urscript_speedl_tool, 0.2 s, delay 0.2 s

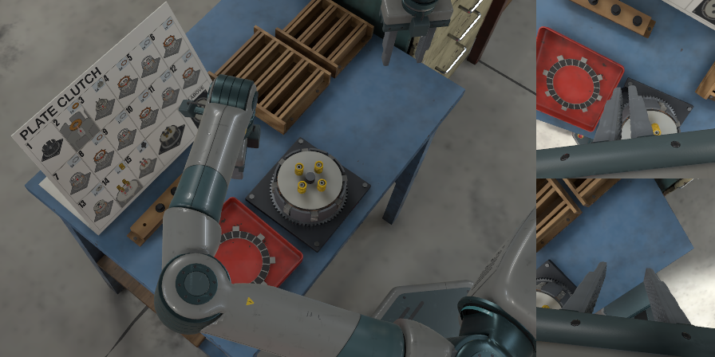R 287 1162 861, 0 100 0, 99 0 11, 60. L -58 1202 613, -1 100 0, 11 0 99, 11. Camera 2140, 0 90 44, 100 0 0

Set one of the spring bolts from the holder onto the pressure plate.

speedl(in_tool([0.000, 0.000, 0.000, 0.00, 0.00, 0.00]), a=5) # right
rq_move(135) # right
speedl(in_tool([-0.200, -0.009, 0.061, 0.00, 0.00, -1.21]), a=5) # left
rq_move(255) # left
